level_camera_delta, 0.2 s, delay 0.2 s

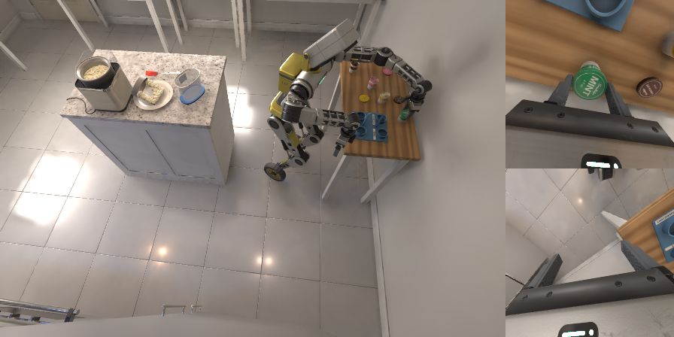R 415 1192 742, 0 100 0, 56 0 83, 110. L 876 1292 1028, 5 100 0, 7 0 100, 60. Base. Camera 2204, -3 89 46, 100 4 0

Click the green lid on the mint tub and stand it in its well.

L500516500500500505486 B500500500
